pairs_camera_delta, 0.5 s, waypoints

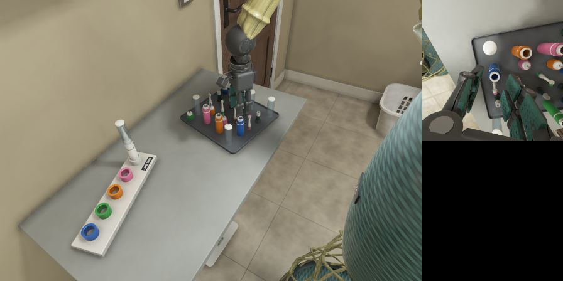R 99 -118 901, 7 69 72, -31 -67 68, 41. Base. Camera 724, -7 -69 -72

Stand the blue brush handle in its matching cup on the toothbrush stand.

position x=+5 y=+4 z=+12 rotation rx=+0.3 ry=-0.4 rz=-0.7 | base forward=+0 left=+0 turn_left=+0.0
